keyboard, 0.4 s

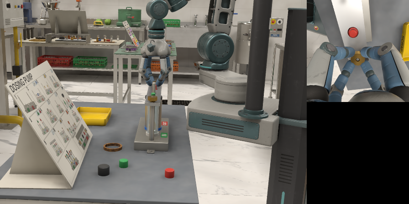R 14 284 1497, 0 100 1, -55 -1 84, 24, tips 0 -22 156, 21 0 157, 0 22 157, -22 0 157. Base. Camera 463, 1 24 97, 100 -3 0

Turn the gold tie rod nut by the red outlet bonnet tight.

> s1 e48 x15 index 0 -1 0 middle 0 1 0
